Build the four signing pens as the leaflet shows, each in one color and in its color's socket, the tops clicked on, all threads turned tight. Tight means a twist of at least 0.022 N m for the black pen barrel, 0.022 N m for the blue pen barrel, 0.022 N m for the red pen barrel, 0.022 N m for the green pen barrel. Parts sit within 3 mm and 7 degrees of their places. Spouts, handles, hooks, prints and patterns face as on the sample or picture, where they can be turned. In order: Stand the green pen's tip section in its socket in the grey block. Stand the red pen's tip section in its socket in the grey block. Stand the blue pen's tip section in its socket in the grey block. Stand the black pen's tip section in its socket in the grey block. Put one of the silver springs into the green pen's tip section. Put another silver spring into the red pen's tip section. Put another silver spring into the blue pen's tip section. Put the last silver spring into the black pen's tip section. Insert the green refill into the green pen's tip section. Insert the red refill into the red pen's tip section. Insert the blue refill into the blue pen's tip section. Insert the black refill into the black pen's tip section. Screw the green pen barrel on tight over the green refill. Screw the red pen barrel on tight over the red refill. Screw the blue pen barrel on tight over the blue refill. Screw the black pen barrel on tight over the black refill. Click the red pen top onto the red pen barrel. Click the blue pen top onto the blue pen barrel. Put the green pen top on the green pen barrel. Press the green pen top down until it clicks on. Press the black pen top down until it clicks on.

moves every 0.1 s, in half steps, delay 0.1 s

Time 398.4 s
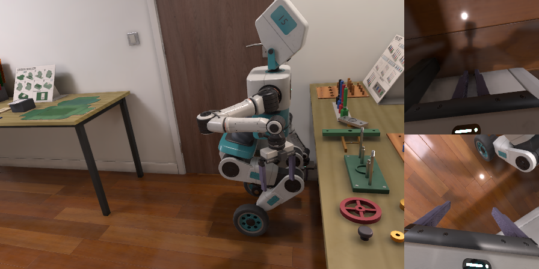C523 R556677510500600500592500539128e491613547 L654814719508596525405499530020e616682701

L501504504
L499504504
L499504504502500500500
L499504504
hold
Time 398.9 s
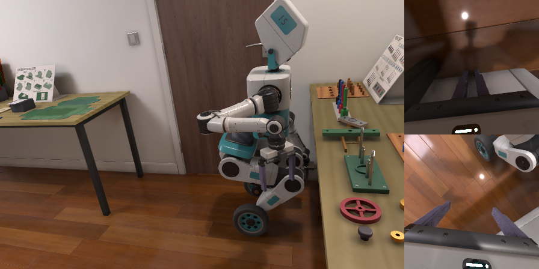C523 R556678510500600500592500539128e491613547 L654815719508596526405500531020e622680697

hold
hold
hold
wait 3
L500498502
L498496502500500500500
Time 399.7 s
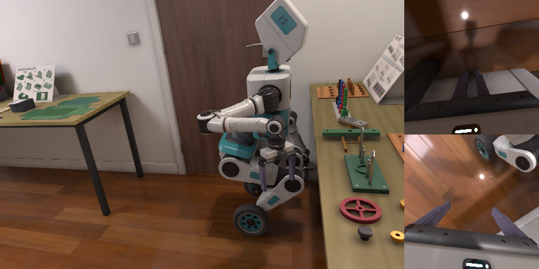C523 R556677510500600500592500539128e491613547 L654816719508596526405500531020e622680697

L498496502498500500500
L500496502494500501500
L502498502494500501500
L502500502496500501500
L502502502498500500500
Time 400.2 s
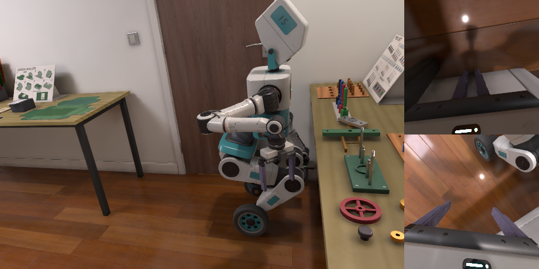C523 R556677510500600500592500539128e491613547 L654815719507597522405500531020e617681701

L500502502
L500504502
hold
hold
hold
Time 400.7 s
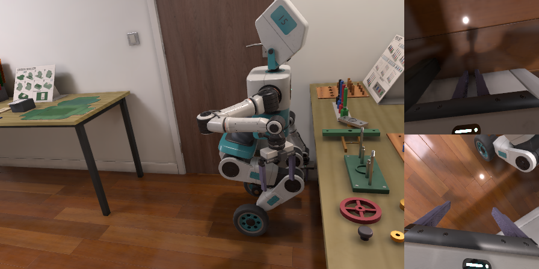C523 R556678510500600500592500539128e491613547 L654816719507598521405500531020e621681700

hold
L498500502
hold
hold
hold
L498502500
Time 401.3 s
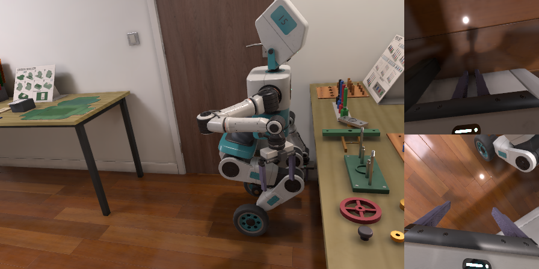C523 R556677510500600500592500539128e491613547 L654816719507598521405500531020e620681700

L498502498
L497502494
L496502491
L496500491
L497494492
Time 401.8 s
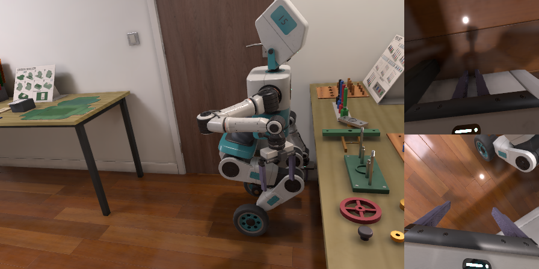C523 R556677510500600500592500539128e491613547 L653816718507597521405500531020e622680699

L499494496
hold
hold
hold
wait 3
L496502503
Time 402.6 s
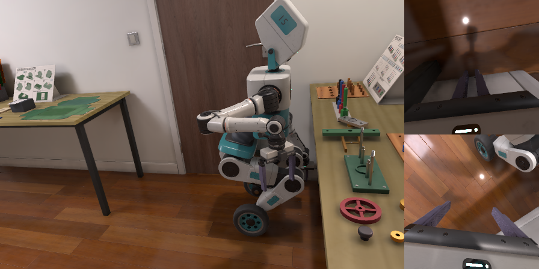C523 R556677510500600500592500539128e491613547 L653815717507597521405500531020e616682701

L493504507
L490504510
L490504512
L494504511
L501500508
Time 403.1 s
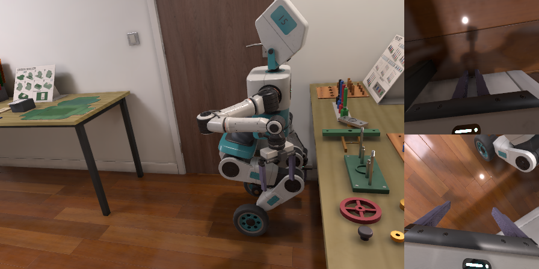C523 R556677510500600500592500539128e491613547 L651816720507597521405500531020e618681701

hold
hold
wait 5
L500500498
L501500496
L501502496
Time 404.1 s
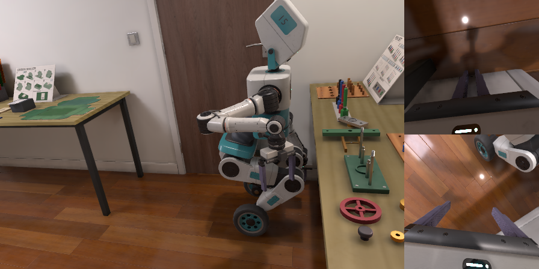C523 R556677510500600500592500539128e491613547 L651816720507597521405500531020e617681701

hold
L502500500
hold
L502500502
hold
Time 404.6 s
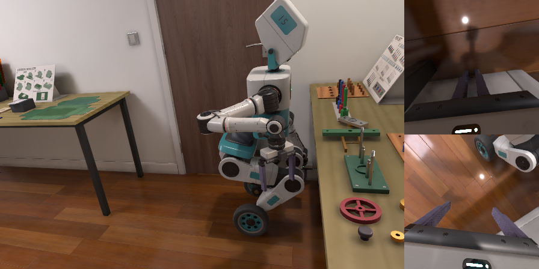C523 R556677510500600500592500539128e491613547 L651816720507598521405500531020e619681700

hold
hold
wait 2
L500500500502500500500
L500498502
L502498500502500500500
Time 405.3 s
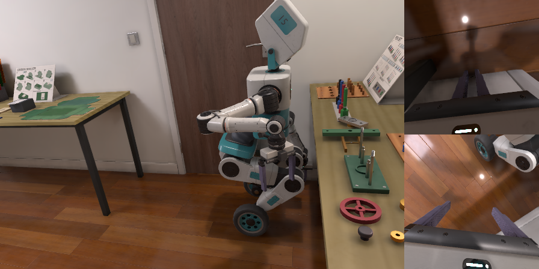C523 R556677510500600500592500539128e491613547 L652816720507597522405500531020e620681700

L500500502
hold
L500500500
hold
hold
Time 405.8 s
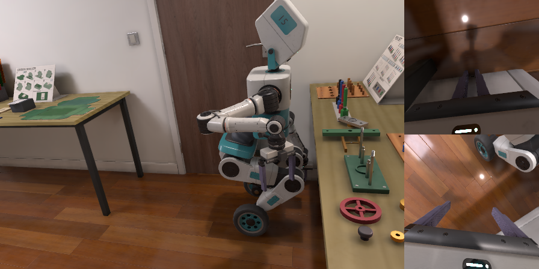C523 R556677510500600500592500539128e491613547 L652816720507597522405500531020e619681700

hold
L500500500500500500497
L500500500500500500496
hold
L500500500500500500497
hold
L500500500500500500497
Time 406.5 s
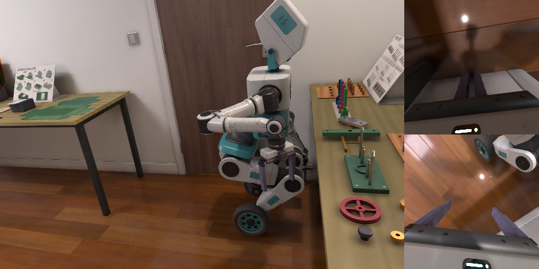C523 R556677510500600500592500539128e491613547 L652816720507597522405500531013e619681700

hold
L500500500500500500497
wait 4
L500500498
L499500496
L497500492
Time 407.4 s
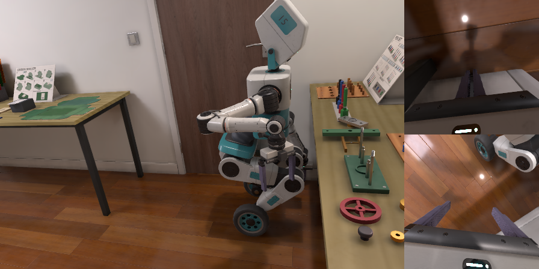C523 R556677510500600500592500539128e491613547 L652816720507597522405500531009e619681700

L496500489
L494500487
L492500487
L491500485
L491500483
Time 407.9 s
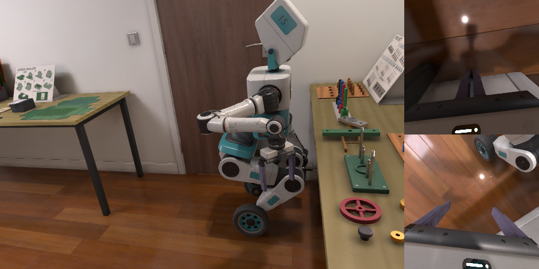C523 R556677510500600500592500539128e491613547 L650816717507597523405500531009e614682700

L491500483
L492500487
L492500489
L494500491
L497500494
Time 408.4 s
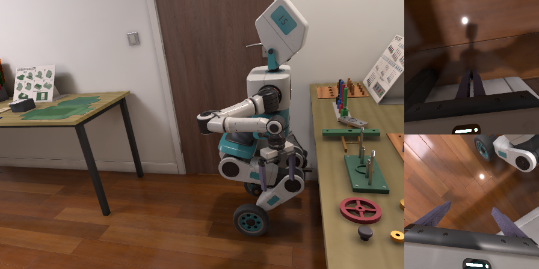C523 R556677510500600500592500539128e491613547 L648816713507597523405500531009e611683700

hold
hold
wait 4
L500500500500500500529
hold
hold
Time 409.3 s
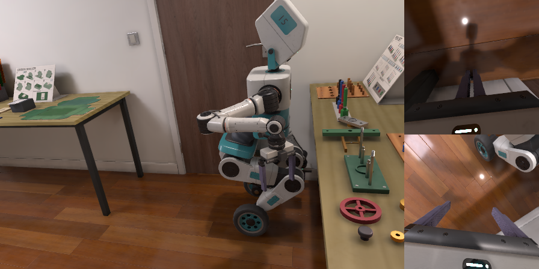C523 R556677510500600500592500539128e491613547 L647816713507597522405500531009e610683700

hold
hold
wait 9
L501500506
L504500511
L507500517
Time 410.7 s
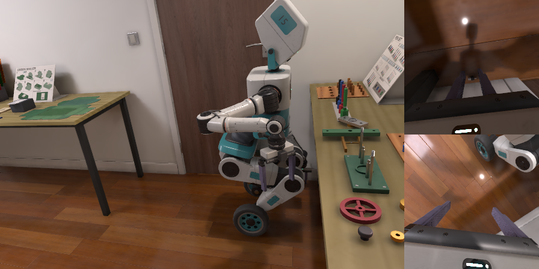C523 R556677510500600500592500539128e491613547 L648816713507597523405500531038e611683700

L508500519
L508500519
L505500513
L501500506
hold
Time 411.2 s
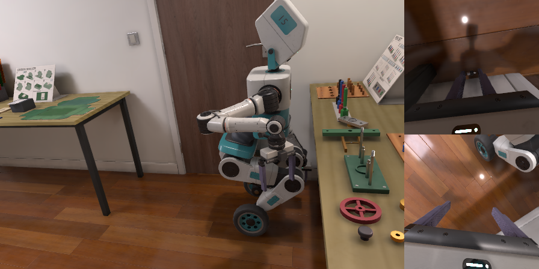C523 R556677510500600500592500539128e491613547 L649816718507597522405500531038e613682701

hold
L500500500500500500462
hold
hold
hold
hold
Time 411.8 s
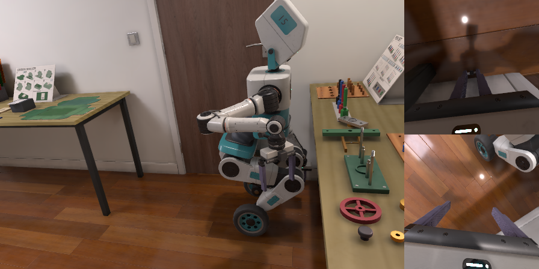C523 R556677510500600500592500539128e491613547 L649816718507597522405500531026e613682701

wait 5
L500492498
L499482494
L496472491
L496464489e443498535
L494456487500498500500
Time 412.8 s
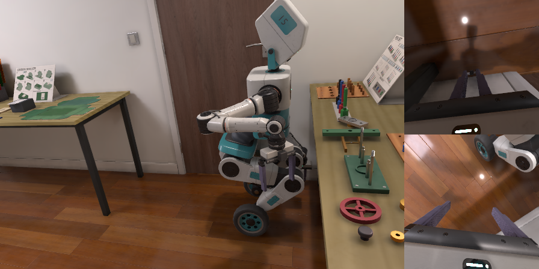C523 R556678510500600500592500539128e491613547 L649810716507597523405500531026e602683707

L493454485498498500500
L495458487
L496464489
L499476492
L499486496
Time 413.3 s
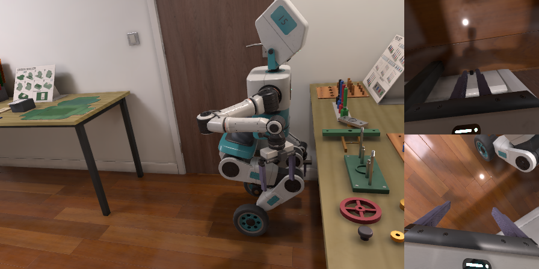C523 R556677510500600500592500539128e491613547 L647800712507597522405500530026e592681712

hold
hold
L500500500
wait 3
B497500500
B488500500
